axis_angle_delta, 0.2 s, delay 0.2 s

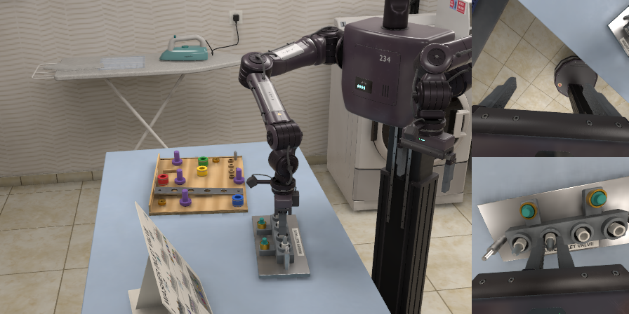R 495 -19 940, 0 0 -100, -71 -71 0, 19. L 401 346 1196, 0 0 -100, 0 -100 0, 110. Base. Camera 1603 1032 1861, -60 -68 -42, -74 67 -2

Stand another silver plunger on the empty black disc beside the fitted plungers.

right position: -0.6 -0.8 2.4; rotation: 0.31 -0.95 0.05 0.1
left position: 0.0 0.0 0.0
base: 0.0 0.0 0.0
